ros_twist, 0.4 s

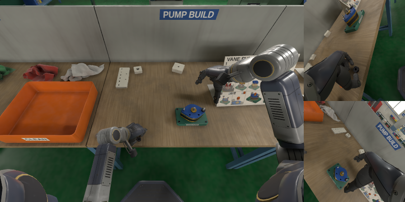R 463 -221 301, 0 0 -100, 92 39 0, 95, tips 15 -8 124, 23 102 125, 6 102 125, -10 40 66, -21 39 59. L 377 70 7, 0 0 -100, -71 70 0, 18, tips 17 -24 106, 17 -70 108, 6 -44 74, -10 -40 66, -21 -39 59. Base. Head 0 53. Camera 107 -1 706, 60 0 -80, 0 -100 0

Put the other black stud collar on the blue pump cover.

right_twist: {linear: {x: 0.000, y: 0.000, z: 0.000}, angular: {x: 0.00, y: 0.00, z: 0.00}}
right_gripper: {position: 0.095}
right_thumb: {thumb_x: 0.000, thumb_y: 0.000, thumb_z: 0.000}
right_index: {index_x: 0.000, index_y: 0.000, index_z: 0.000}
right_middle: {middle_x: 0.000, middle_y: 0.000, middle_z: 0.000}
right_ring: {ring_x: 0.000, ring_y: 0.000, ring_z: 0.000}
right_little: {little_x: 0.000, little_y: 0.000, little_z: 0.000}
left_twist: {linear: {x: -0.001, y: -0.002, z: -0.027}, angular: {x: 0.00, y: 0.00, z: -0.01}}
left_gripper: {position: 0.018}
left_thumb: {thumb_x: 0.000, thumb_y: 0.000, thumb_z: 0.000}
left_index: {index_x: 0.000, index_y: 0.000, index_z: 0.000}
left_middle: {middle_x: 0.000, middle_y: 0.000, middle_z: 0.000}
left_ring: {ring_x: 0.000, ring_y: 0.000, ring_z: 0.000}
left_little: {little_x: 0.000, little_y: 0.000, little_z: 0.000}
cmd_vel: {linear: {x: 0.000, y: 0.000}, angular: {z: 0.000}}
head: {pan: 0.00, tilt: 0.00}
